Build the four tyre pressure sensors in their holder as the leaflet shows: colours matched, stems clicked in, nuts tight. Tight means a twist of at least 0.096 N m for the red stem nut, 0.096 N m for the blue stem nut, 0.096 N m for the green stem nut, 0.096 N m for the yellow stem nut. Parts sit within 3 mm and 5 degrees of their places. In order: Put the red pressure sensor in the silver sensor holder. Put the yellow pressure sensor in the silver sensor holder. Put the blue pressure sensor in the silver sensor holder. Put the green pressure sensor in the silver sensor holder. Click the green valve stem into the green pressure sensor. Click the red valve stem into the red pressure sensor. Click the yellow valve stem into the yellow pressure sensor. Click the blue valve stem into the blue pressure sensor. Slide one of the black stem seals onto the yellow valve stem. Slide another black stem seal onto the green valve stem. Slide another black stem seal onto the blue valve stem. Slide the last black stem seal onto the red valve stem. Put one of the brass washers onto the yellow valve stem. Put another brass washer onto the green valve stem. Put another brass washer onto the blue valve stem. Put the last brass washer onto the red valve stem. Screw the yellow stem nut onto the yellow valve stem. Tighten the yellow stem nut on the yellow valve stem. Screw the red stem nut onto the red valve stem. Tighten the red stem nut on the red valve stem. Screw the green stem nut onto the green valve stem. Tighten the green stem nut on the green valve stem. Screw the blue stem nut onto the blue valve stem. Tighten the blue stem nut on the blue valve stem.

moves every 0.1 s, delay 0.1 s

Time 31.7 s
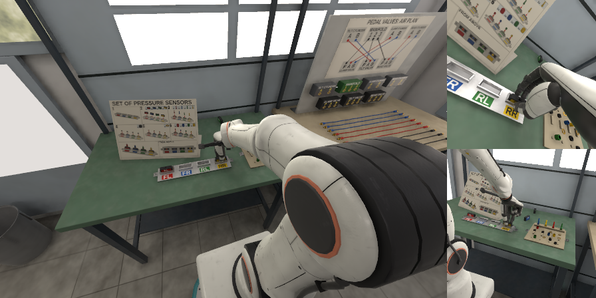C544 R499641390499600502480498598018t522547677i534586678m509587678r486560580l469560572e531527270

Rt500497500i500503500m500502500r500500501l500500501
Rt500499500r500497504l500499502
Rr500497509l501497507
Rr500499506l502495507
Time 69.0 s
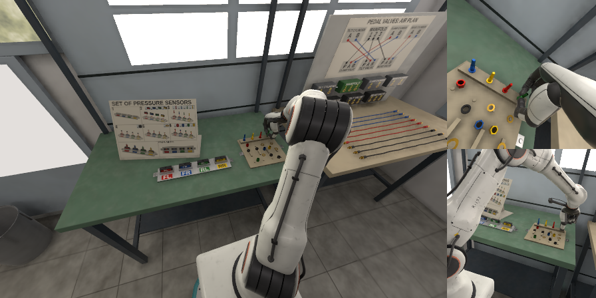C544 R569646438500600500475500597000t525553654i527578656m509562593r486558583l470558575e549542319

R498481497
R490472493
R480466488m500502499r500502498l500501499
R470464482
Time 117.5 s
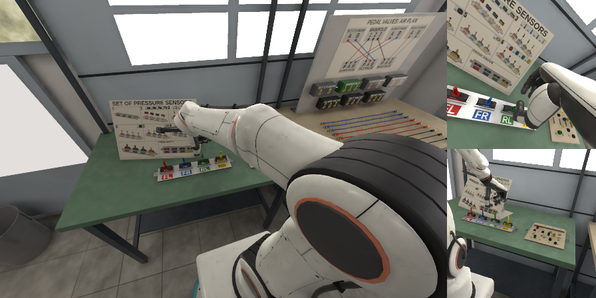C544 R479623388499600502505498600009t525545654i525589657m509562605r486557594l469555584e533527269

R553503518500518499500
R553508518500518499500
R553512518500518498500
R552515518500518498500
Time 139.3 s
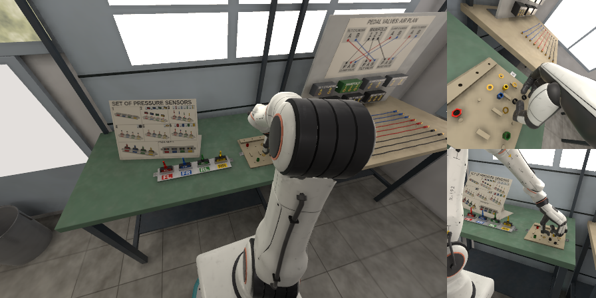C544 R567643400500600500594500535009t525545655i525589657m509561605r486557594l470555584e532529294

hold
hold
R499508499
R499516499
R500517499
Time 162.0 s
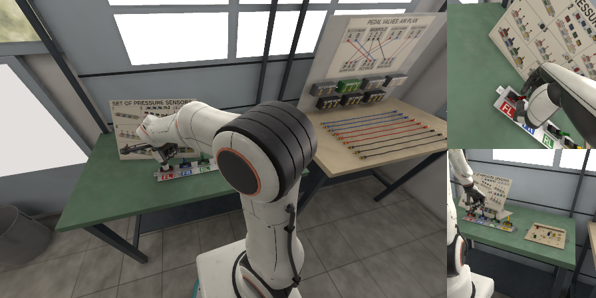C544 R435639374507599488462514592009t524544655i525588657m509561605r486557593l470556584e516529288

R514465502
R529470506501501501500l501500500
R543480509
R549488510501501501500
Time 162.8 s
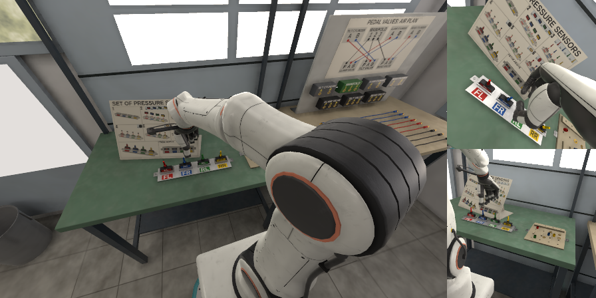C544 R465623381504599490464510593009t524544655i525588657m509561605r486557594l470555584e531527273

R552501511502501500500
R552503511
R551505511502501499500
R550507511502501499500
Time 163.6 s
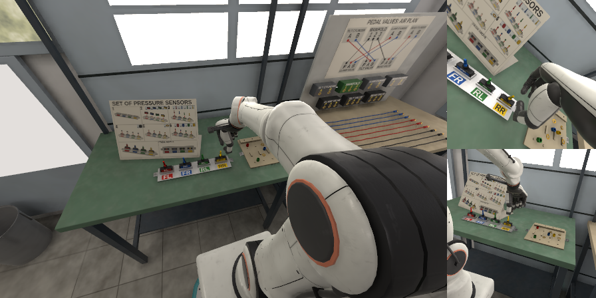C544 R508627392501600496465504594009t524545655i525588657m509561605r486557594l470555584e531527269

R550514510
R549515510501501500500
R548515510502501500500
R548517510502501500500
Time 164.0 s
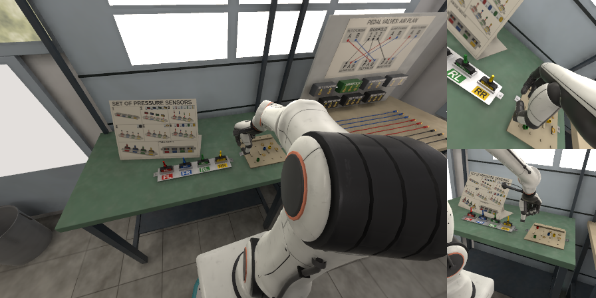C544 R529633396500600498467502594009t524545655i525588657m509561605r486557594l470555584e531527277

R547518510502501499500
R544517509502501499500
R540516508502501500500
R532513506
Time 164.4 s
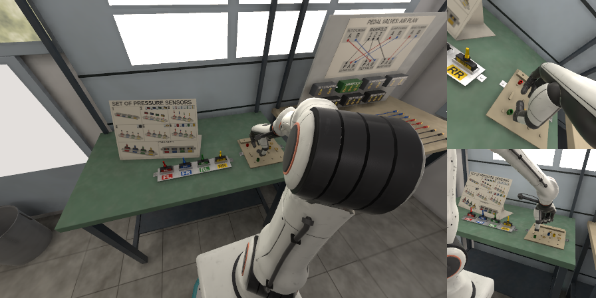C544 R549641401499600500468499595009t524544655i525588657m509561605r486557594l470555584e536528287

R522510504501501499500
R511505502
R503501500
hold
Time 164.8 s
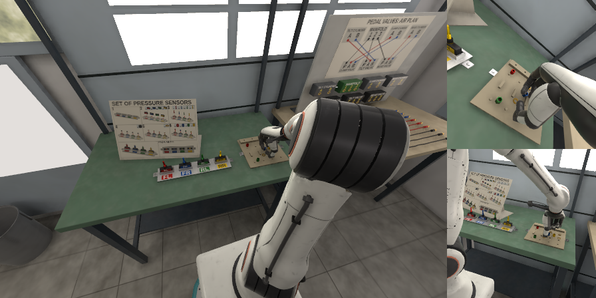C544 R557645403499600501469498595009t524545655i525588657m509561605r486557594l470555584e538529291

hold
hold
hold
R499499499
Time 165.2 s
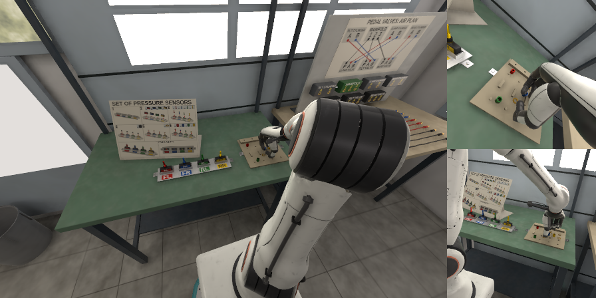C544 R557645403499600501469498595009t524545655i525588657m509561605r486557594l470555584e538529291

R498499499
hold
hold
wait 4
R500506500
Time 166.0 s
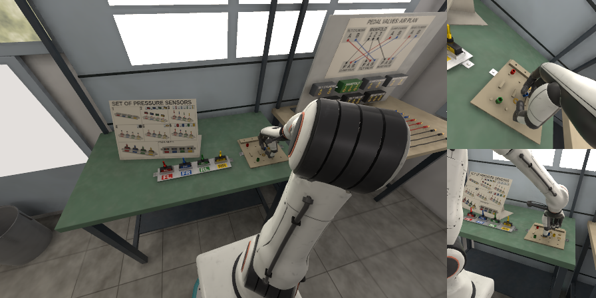C544 R557645403499600501469498595009t524545655i525588657m509561605r486557594l470555584e538529290

R500512499
R500514499
R500511499
R500508499
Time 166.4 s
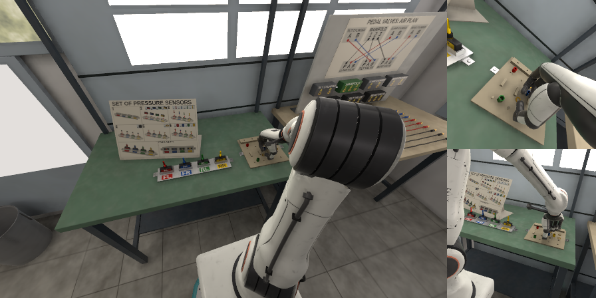C544 R557650403499600501469499595009t524545655i525588657m509561605r486557594l470555584e539529293

R500506499
R500504499
hold
hold
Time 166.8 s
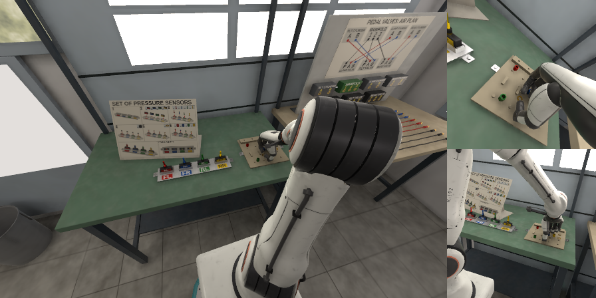C544 R557651403499600502469498595009t524545654i525588656m509561605r486557594l470555584e540529294

Rt500505500i500496501
hold
Ri500496501
Rt500503501i500496501
Ri500496501
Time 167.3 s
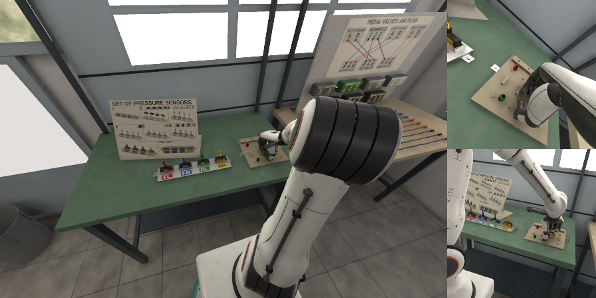C544 R557651403499600502469498595002t524549654i525584656m509561605r486557594l470555584e540530294

Rt500502500i500496501
Rt500498500i500500501
Rt500501499i500499499m500501499r500500499l500500499
Rt500502499i500498499m500500496r500500496l501500496
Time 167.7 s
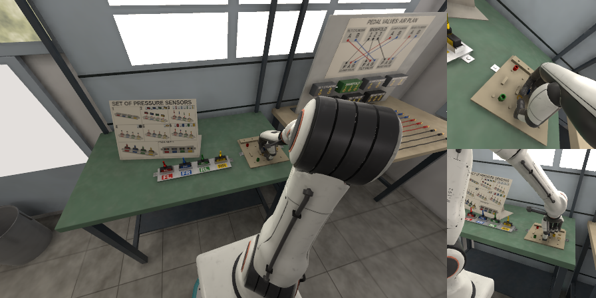C544 R557651403499600502469498595000t524550654i526582656m509561605r486557594l470555584e540529294

Rt500503499i500497499m500500495
Rm500500495r500500496l501501496
Rm500500495r500500496l501501496
Rm500500496r500501496
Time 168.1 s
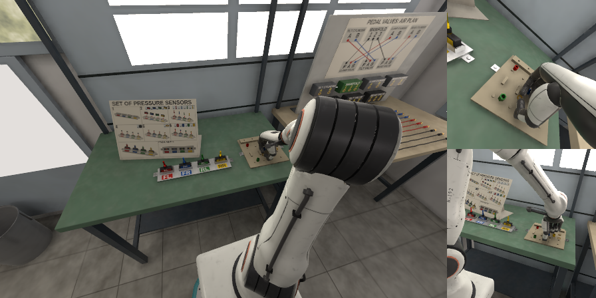C544 R557651403499600502469498595000t524550654i526582656m509562598r486557588l470556579e540530294

Rm500500496r500501496l500501497
Rm500501496r500501497l500501498
hold
Rr499502498l500501499
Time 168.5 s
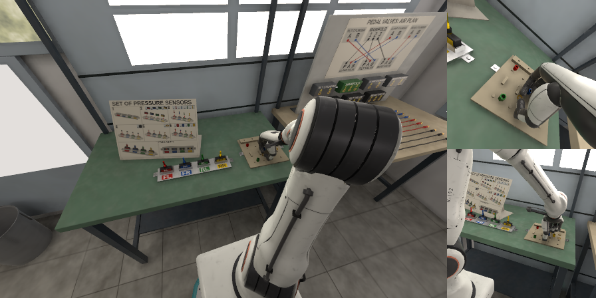C544 R557651403499600502469498595001t524550654i526582656m510563593r486558584l470557576e540530294

R500501499
R500497499
R500492499
R499488499
R497481499t500502499i500498499m500500501r500500501l501499501
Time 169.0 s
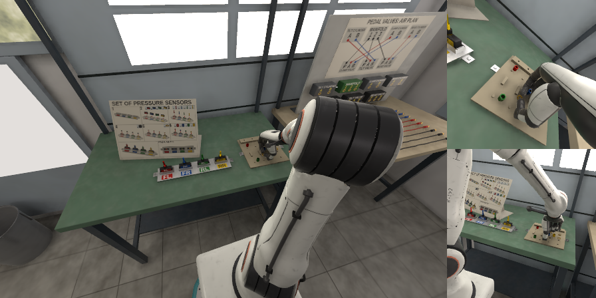C544 R557649403499600502469498595001t524550654i526582656m510563593r486559583l469558575e539529292

R493473498m500500502
R483467496m500500503r500500502l501499502
R471467494
R461471492
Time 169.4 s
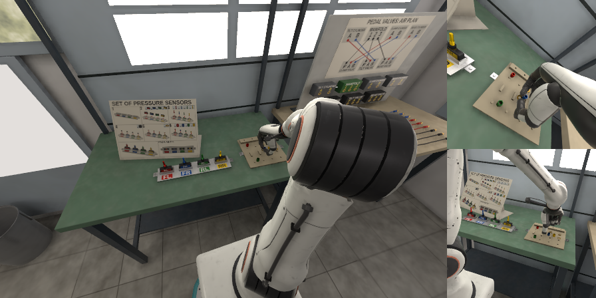C544 R552637401499600502469498595001t524550654i526582656m510563595r486559585l469557577e534527283

R455478491
R452485491t501502499
R451490490499499500500t501503499i501497499m499500499r500500499l501500499
R451494490
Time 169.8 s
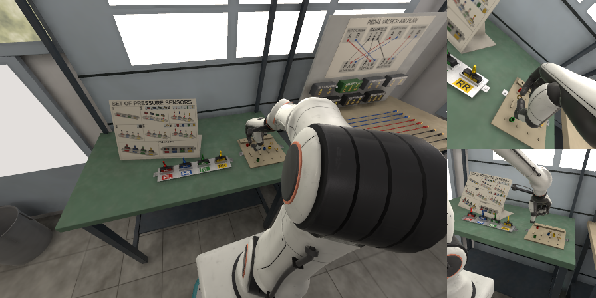C544 R532629398500600501469499595001t524550654i526582656m510563596r486559585l469557577e531527272

R450497490499500501500m500500498r500501498l500501498
R451500490
R454502491m500500498r500501498
R462504492
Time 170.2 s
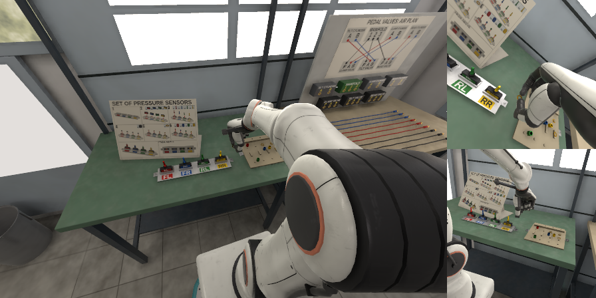C544 R511628393501600500469500595001t524550654i526581656m509563594r486560584l469558576e531527267

R470505494
R482503496
R493501498
hold
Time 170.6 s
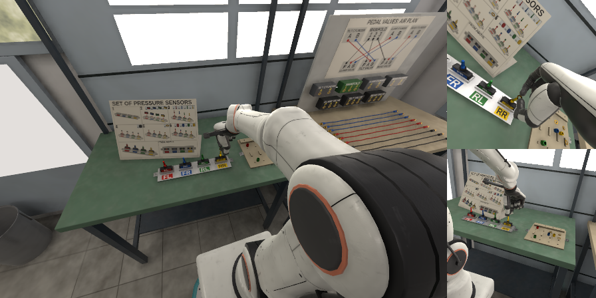C544 R500630391501600500469500595001t524550654i526581656m509563593r486560583l469558575e532527267

Rt500502499m500500501r500500501l501499501
Rm500500502r500499502
Rm500500503l501499502
hold
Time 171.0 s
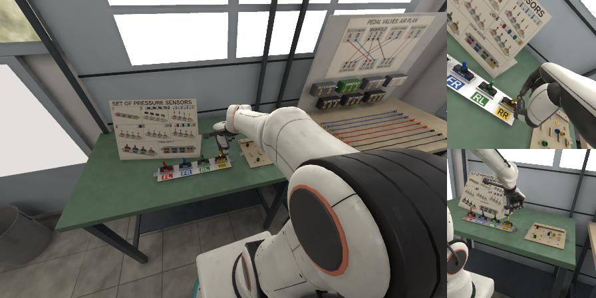C544 R500630391500600500469500595001t524550654i526581656m509562594r486559584l470557576e532527267

hold
hold
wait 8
R500506498
R500513498
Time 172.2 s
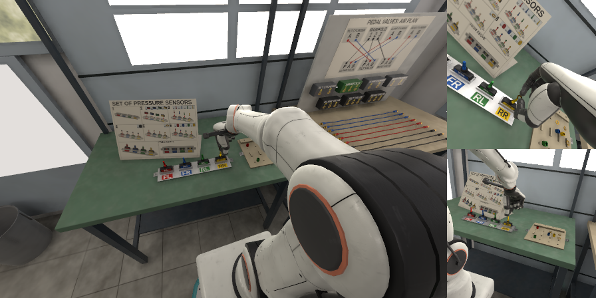C544 R500630391500600500469500595001t524550654i526581656m509563596r486559585l470557577e532527267

R500518498
R500518499
R500516499
R501512499i500498499m500500501r500500501
